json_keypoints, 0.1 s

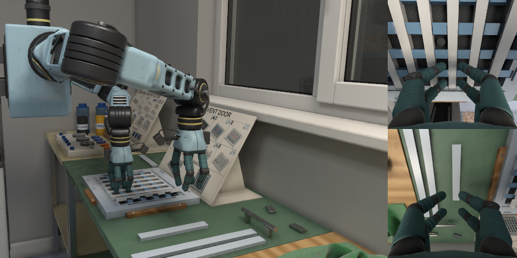R 346 -366 133, 0 -1 -100, 1 100 -1, 21, tips 19 -19 131, 19 19 131, -19 19 131, -19 -19 131. L 264 -59 33, 0 0 -100, 0 -100 0, 20, tips 19 18 131, 19 -19 131, -19 -18 131, -19 18 131. Base. Camera -47 -1134 421, 46 87 -18, 89 -46 3
{"right": {"points": [345.6, -365.1, 252.5, 345.3, -387.2, 132.8, 345.7, -345.7, 132.3], "thumb": [18.6, -18.9, 131.2], "index": [18.6, 18.7, 131.0], "middle": [-18.6, 19.2, 131.4], "ring": [-18.6, -18.9, 130.7]}, "left": {"points": [263.9, -58.6, 153.2, 263.8, -78.8, 33.2, 263.9, -38.3, 33.2], "thumb": [18.6, 17.9, 130.7], "index": [18.6, -18.8, 130.8], "middle": [-18.6, -17.8, 130.7], "ring": [-18.6, 17.7, 130.7]}, "base": [0.0, 0.0, 0.000]}

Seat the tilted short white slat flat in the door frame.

{"right": {"points": [339.4, -314.9, 241.5, 339.3, -344.2, 123.3, 340.0, -302.8, 120.3], "index": [18.6, 18.9, 130.8], "middle": [-18.6, 18.8, 131.1], "ring": [-18.6, -18.7, 130.5]}, "left": {"points": [267.0, -42.7, 175.8, 267.0, -63.0, 55.8, 267.1, -22.2, 55.8], "thumb": [18.6, 18.9, 130.7], "index": [18.6, -18.7, 130.9], "middle": [-18.6, -18.8, 130.7], "ring": [-18.6, 18.0, 130.8]}, "base": [0.0, 0.1, 0.000]}
